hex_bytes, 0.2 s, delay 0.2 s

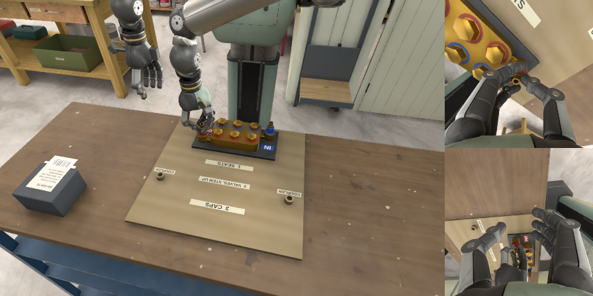R -239 438 698, 0 100 0, 24 0 97, 45, tips 0 -32 145, 23 30 147, 0 31 147, -23 30 147. L -80 534 629, 8 100 5, -90 9 -42, 9, tips 0 11 143, 23 3 145, 0 -16 147, -23 -2 146. Base. Camera 618, -1 71 70, 100 2 0

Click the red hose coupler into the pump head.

800800800800800800A448008008008008008008008008008008008008037F87B7800800800FFF800800800800800800800800800800800800800800800
